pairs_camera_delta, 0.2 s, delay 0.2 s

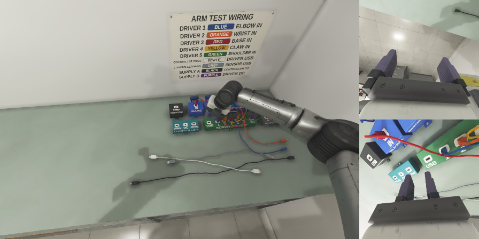R 152 -26 686, -23 44 87, 91 41 4, 28. L -386 148 205, 0 62 79, 98 -14 11, 94. Base. Head -10 52. Camera 1471, 0 -62 -79

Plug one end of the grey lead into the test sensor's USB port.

R: position x=-34 y=+56 z=-30 rotation rx=-18.8 ry=-1.7 rz=+25.6 | L: position x=+0 y=+0 z=+0 | base forward=+0 left=+0 turn_left=+0.0 | head pan=+0.1 tilt=+0.0
